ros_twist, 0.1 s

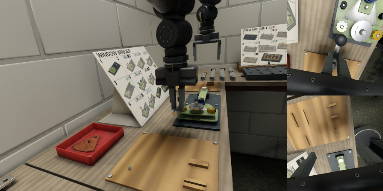R 484 -323 1032, 0 0 -100, -98 -20 0, 100. L 436 135 940, 0 0 -100, -98 -20 0, 11. Base. Camera 235 549 1126, 59 -75 -29, -80 -59 -11

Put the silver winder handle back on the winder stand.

right_twist: {linear: {x: 0.000, y: 0.000, z: 0.000}, angular: {x: 0.00, y: 0.00, z: 0.00}}
right_gripper: {position: 0.100}
left_twist: {linear: {x: -0.056, y: -0.211, z: 0.066}, angular: {x: 0.00, y: 0.00, z: 0.00}}
left_gripper: {position: 0.000}
cmd_vel: {linear: {x: 0.000, y: 0.000}, angular: {z: 0.00}}
